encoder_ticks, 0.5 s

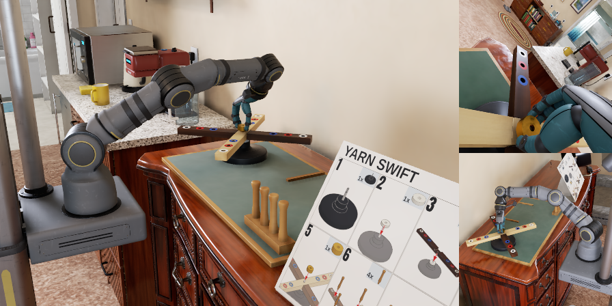R joints 17 53 44 50 3 87 -91, 547 119 112, -1 0 -100, -24 97 0, 25, tips 13 19 104, 18 56 105, 3 57 105. Torso joints 593. Base. Camera -118 -1275 565, 38 86 -33, 91 -41 -2
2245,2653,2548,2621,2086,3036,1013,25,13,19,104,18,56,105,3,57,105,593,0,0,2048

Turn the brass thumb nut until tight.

2303,2298,2438,3120,2192,2461,1574,11,14,36,100,17,45,102,4,50,103,593,0,0,2048
